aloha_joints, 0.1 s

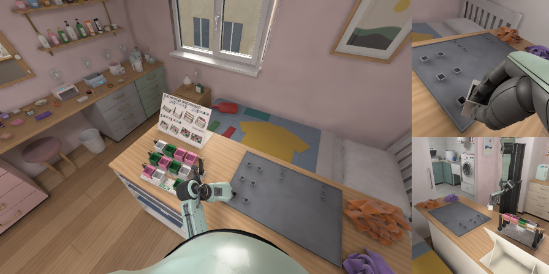R joints -36 -8 122 -46 -103 98, 467 84 164, 35 5 -94, 31 -95 7, 0, tips 19 47 148, 30 63 150, 8 64 150, -13 51 67. Torso joints 803. Base. Camera 104 28 934, 64 24 -73, 35 -94 0
[-0.629, -0.134, 2.125, -0.808, -1.799, 1.717, 0.00, 0.019, 0.047, 0.148, 0.030, 0.063, 0.150, 0.008, 0.064, 0.150, -0.013, 0.051, 0.067, 0.803, 0.000, 0.000, 0.000]

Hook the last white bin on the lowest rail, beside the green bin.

[-0.723, -0.146, 2.188, -0.794, -1.794, 1.643, 0.00, 0.021, 0.060, 0.144, 0.029, 0.057, 0.148, 0.008, 0.060, 0.147, -0.013, 0.051, 0.067, 0.803, 0.000, 0.000, 0.000]
